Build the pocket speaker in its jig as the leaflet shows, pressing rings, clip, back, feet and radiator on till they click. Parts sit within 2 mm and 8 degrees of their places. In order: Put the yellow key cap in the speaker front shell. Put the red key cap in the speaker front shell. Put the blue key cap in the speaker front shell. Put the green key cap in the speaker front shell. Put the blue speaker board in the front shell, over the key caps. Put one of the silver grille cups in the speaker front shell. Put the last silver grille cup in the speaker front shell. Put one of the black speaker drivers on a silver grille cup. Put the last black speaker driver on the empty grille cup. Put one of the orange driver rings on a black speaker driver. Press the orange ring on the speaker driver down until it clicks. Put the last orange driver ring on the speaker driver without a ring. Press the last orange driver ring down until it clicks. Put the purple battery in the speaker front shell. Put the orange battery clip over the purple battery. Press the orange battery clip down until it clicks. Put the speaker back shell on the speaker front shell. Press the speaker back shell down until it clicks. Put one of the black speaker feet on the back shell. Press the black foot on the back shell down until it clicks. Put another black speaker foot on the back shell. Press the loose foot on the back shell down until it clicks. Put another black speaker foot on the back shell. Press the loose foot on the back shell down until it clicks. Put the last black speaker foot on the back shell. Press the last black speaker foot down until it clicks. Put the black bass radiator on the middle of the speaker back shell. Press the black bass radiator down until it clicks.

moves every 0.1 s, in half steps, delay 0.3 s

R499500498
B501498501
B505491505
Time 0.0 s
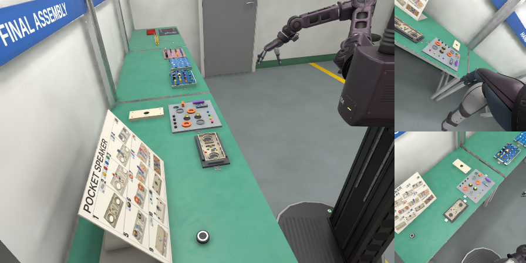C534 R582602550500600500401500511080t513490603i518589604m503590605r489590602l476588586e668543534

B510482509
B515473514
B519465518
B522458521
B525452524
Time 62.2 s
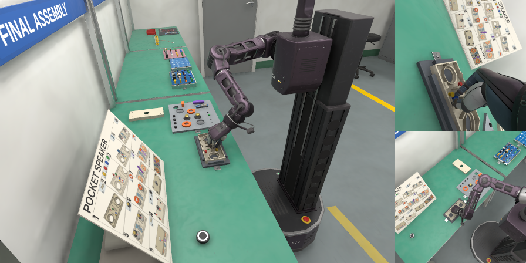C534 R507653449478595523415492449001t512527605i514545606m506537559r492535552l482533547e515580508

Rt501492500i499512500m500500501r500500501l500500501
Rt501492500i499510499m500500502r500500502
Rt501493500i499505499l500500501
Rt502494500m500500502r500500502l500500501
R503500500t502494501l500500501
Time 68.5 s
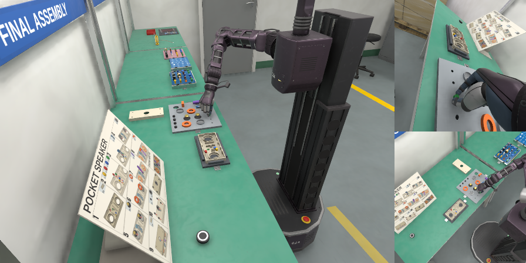C534 R504654519500600500456500410001t512530604i513549605m506537560r492533554l482533549e531579597

R497446417500532500500
R495464395501536502500e431506414
R495484385501538502500
R494494381500538500500
R495498382498538501500
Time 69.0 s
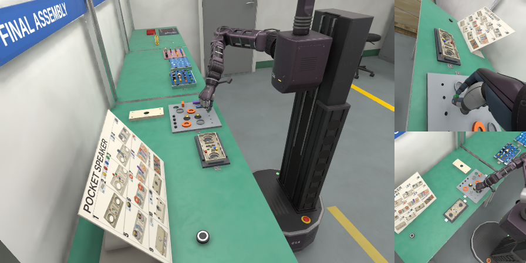C534 R504642508500600500440500420001t513530604i513549605m506537559r492534552l483533547e522578588

R497498384498538501500e455516366
R497500384498538501500e466492354
R495500382500538500500e480480349
R497506384501536502500e495496352
R498512386500536503500e510514359
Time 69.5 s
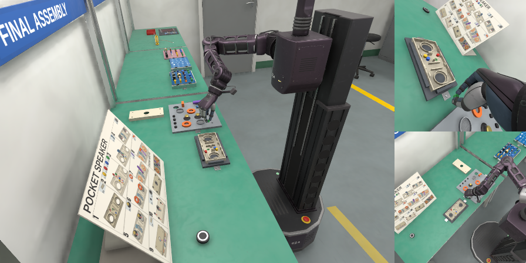C534 R502641479501600500417501444001t513530604i513549605m506537559r492534552l483533547e508581554

R498522403498532501500e518528385
R499530433498526501500e519528417
R500530464498516501500e515528453
R502516486498508501500
R502504496
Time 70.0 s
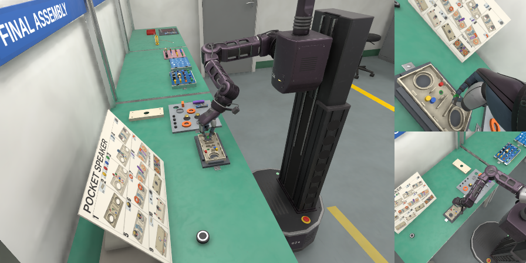C534 R500644452500600500404501471001t513530604i513549605m506537559r492534552l483533547e510584522

hold
hold
hold
hold
R500498503
hold
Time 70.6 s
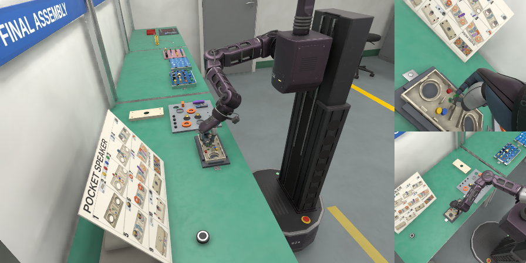C534 R500648449500600500403500477001t513530604i513549605m506537559r492534552l483533547e511587520

hold
hold
R502508499
R502518499
R502522499e503520498
R502518499e503520500
